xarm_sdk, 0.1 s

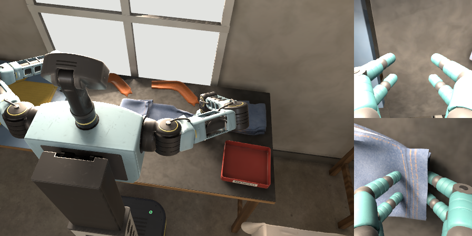R 444 -359 777, 0 6 -100, -1 -100 -6, 31, tips 19 -24 132, 19 23 131, -19 23 131, -19 -25 131. L 482 286 892, 0 -9 -100, 0 -100 9, 51, tips 18 34 131, 19 -33 131, -19 -34 131, -19 34 131. Base. Camera -411 -304 2048, 57 5 -82, 12 -99 2
right.set_servo_cartesian([444.0, -358.9, 777.4, -176.7, -0.2, -0.4])
right.set_gripper_position(238)
right.move_thumb(18.8, -24.2, 131.5)
right.move_index(18.6, 23.3, 131.1)
right.move_middle(-18.6, 23.0, 131.0)
right.move_ring(-18.6, -24.5, 130.9)
left.set_servo_cartesian([482.0, 285.8, 892.1, 174.9, -0.2, -0.1])
left.set_gripper_position(391)
left.move_thumb(18.4, 34.2, 131.1)
left.move_index(18.6, -33.4, 130.6)
left.move_middle(-18.6, -33.5, 130.7)
left.move_ring(-18.6, 34.0, 130.7)
base.move(0.0, 0.0, 0.0)

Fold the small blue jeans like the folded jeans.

right.set_servo_cartesian([443.9, -356.7, 775.0, -177.1, -0.1, -0.5])
right.set_gripper_position(94)
right.move_thumb(18.8, -18.1, 131.5)
right.move_index(18.6, 18.3, 131.1)
right.move_middle(-18.6, 18.0, 131.0)
right.move_ring(-18.6, -19.5, 130.9)
left.set_servo_cartesian([482.2, 285.3, 892.2, 174.9, -0.1, -0.1])
left.set_gripper_position(395)
left.move_thumb(18.4, 34.4, 131.1)
left.move_index(18.6, -33.8, 130.6)
left.move_middle(-18.6, -33.9, 130.8)
left.move_ring(-18.6, 33.7, 130.7)
base.move(0.0, -0.1, 0.0)
